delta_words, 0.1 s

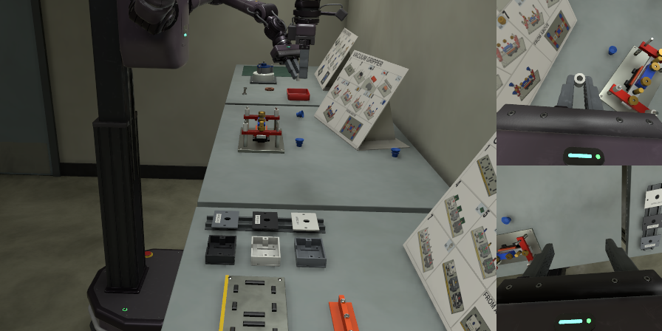R 149 235 1311, 0 100 0, -12 0 -99, 79. L 183 343 1821, 38 71 -60, -85 0 -53, 14. Base. Camera 1390, 1 36 93, 100 -2 0

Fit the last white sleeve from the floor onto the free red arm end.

R left 1 up 1 away 1 tipaway 0 L left 1 up 1 away 1 tipaway 0 close 5 B516492500
